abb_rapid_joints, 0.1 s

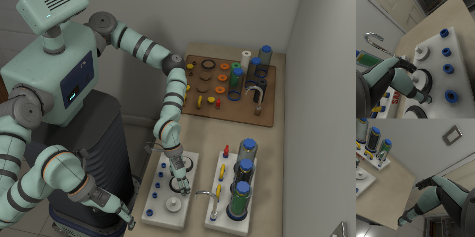R joints 39 74 10 110 114 -123 69, 470 -404 1127, 0 0 -100, 100 0 0, 81, tips 13 -10 103, 18 89 104, 3 90 105. L joints 80 19 -75 81 66 -66 64, 520 -112 868, 1 1 -100, -76 64 0, 75, tips 13 4 104, 18 -83 105, 3 -83 105. Torso joints 241. Base. Camera 764 -700 1906, -26 62 -74, 93 38 0
T_ROB_R: MoveAbsJ [38.7,74.3,9.8,109.7,114.0,-122.9,68.5], vmax, fine, tool0;
T_ROB_R: g_MoveTo 80.6;
T_ROB_R: Set_thumb [12.6,-10.3,103.3];
T_ROB_R: Set_index [17.8,89.0,104.3];
T_ROB_R: Set_middle [3.4,89.6,105.3];
T_ROB_L: MoveAbsJ [80.1,18.7,-75.1,80.6,65.7,-66.3,64.3], vmax, fine, tool0;
T_ROB_L: g_MoveTo 74.5;
T_ROB_L: Set_thumb [12.7,4.3,104.2];
T_ROB_L: Set_index [17.7,-83.1,105.3];
T_ROB_L: Set_middle [2.6,-82.6,104.9];
Set_torso [241.0];
Set_base [0.0,0.0,0.0];

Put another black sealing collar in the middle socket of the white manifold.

T_ROB_L: MoveAbsJ [80.2,18.7,-75.1,80.4,65.9,-66.3,64.1], vmax, fine, tool0;
T_ROB_L: g_MoveTo 76.6;
T_ROB_L: Set_thumb [12.7,4.7,104.3];
T_ROB_L: Set_index [17.6,-83.1,105.3];
T_ROB_L: Set_middle [3.7,-86.1,105.0];
Set_base [-0.1,-0.1,0.0];
